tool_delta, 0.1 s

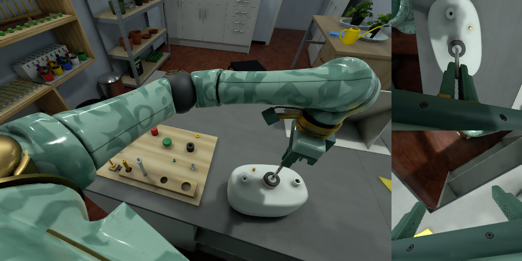R 369 409 -57, 0 100 0, -82 0 57, 110. L 228 357 229, 0 100 1, 43 -1 90, 7. Base. Head 35 47. Camera 597, 0 74 68, 100 0 0

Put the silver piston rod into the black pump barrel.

R500500500 L500499527500500500493
